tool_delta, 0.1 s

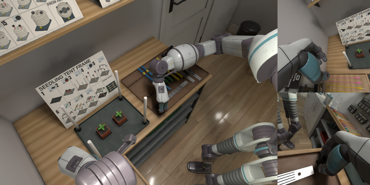R 129 958 565, 0 100 -1, 6 -1 -100, 36, tips 21 30 153, 34 86 155, 9 86 155. L -159 568 113, 0 100 0, 92 0 -40, 36, tips 21 -30 153, 34 -86 155, 9 -86 154. Base. Camera 1003, -1 82 57, 100 1 0

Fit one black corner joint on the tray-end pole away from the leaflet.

R500500500500500500497t500503500i500496500m500496500 L500500500500500500499t500500500i500500499m500500500 B500500500
